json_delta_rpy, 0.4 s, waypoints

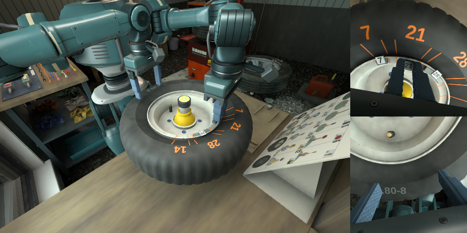R 322 16 240, 0 0 -100, 35 -94 0, 90. L 561 105 235, 0 0 -100, 35 -94 0, 14. Base. Camera 780 -166 526, -64 39 -66, 56 83 -6

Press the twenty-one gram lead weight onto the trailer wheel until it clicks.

{"right": {"position": {"x": 0.0, "y": 0.0, "z": -10.0}}, "left": {"position": {"x": -2.8, "y": -0.5, "z": -18.0}, "rotation": {"roll": 0.0, "pitch": 0.0, "yaw": -0.5}, "grip": 0.09}, "base": {"forward": 0.0, "left": -0.1, "turn_left": 0.0}}
